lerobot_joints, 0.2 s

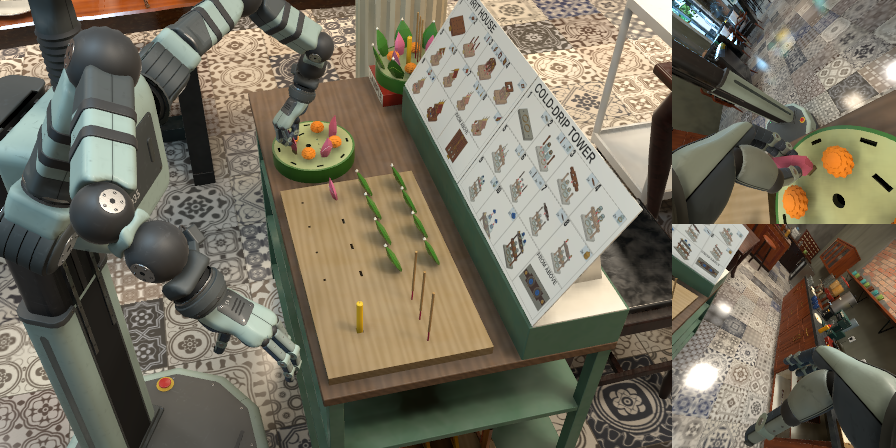R joints 155 -18 -61 118 -61 -15 -7, 443 -330 438, 0 0 -100, 100 0 0, 81, tips 13 -10 103, 18 89 104, 3 90 105, -11 90 102. L joints 136 75 -9 77 59 -42 131, 208 565 89, 11 12 -99, 63 76 16, 6, tips 13 -29 104, 21 -48 105, 5 -48 105, -8 -35 52. Torso joints 792. Base. Camera 695 -876 1214, -19 71 -68, 97 24 -2
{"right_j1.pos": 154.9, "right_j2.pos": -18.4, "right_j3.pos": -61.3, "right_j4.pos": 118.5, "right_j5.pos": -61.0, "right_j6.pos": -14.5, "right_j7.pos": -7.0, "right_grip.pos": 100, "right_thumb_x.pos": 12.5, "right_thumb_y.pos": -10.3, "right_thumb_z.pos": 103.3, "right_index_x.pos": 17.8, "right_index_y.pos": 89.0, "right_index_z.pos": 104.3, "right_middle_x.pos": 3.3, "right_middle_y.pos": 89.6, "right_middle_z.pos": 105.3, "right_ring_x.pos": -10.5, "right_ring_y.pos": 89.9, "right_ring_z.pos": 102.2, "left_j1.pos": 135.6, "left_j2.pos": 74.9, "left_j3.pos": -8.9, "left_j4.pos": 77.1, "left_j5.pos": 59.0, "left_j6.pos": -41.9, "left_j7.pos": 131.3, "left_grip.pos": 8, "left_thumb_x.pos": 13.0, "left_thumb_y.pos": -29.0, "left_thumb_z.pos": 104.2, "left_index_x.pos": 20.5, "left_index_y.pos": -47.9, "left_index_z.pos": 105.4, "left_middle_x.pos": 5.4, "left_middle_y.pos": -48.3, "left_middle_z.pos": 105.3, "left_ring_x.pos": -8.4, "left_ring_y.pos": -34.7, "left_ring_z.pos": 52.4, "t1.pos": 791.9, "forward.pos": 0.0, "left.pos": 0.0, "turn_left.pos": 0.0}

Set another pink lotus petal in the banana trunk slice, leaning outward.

{"right_j1.pos": 154.9, "right_j2.pos": -18.4, "right_j3.pos": -61.3, "right_j4.pos": 118.5, "right_j5.pos": -61.0, "right_j6.pos": -14.5, "right_j7.pos": -7.0, "right_grip.pos": 100, "right_thumb_x.pos": 12.5, "right_thumb_y.pos": -10.3, "right_thumb_z.pos": 103.3, "right_index_x.pos": 17.8, "right_index_y.pos": 89.0, "right_index_z.pos": 104.3, "right_middle_x.pos": 3.3, "right_middle_y.pos": 89.6, "right_middle_z.pos": 105.3, "right_ring_x.pos": -10.6, "right_ring_y.pos": 89.9, "right_ring_z.pos": 102.2, "left_j1.pos": 133.3, "left_j2.pos": 74.7, "left_j3.pos": -7.5, "left_j4.pos": 76.7, "left_j5.pos": 58.0, "left_j6.pos": -42.2, "left_j7.pos": 131.8, "left_grip.pos": 0, "left_thumb_x.pos": 13.6, "left_thumb_y.pos": -31.7, "left_thumb_z.pos": 103.5, "left_index_x.pos": 20.2, "left_index_y.pos": -46.4, "left_index_z.pos": 104.9, "left_middle_x.pos": 5.3, "left_middle_y.pos": -47.5, "left_middle_z.pos": 104.7, "left_ring_x.pos": -8.4, "left_ring_y.pos": -34.7, "left_ring_z.pos": 52.3, "t1.pos": 791.9, "forward.pos": 0.0, "left.pos": -0.1, "turn_left.pos": 0.0}
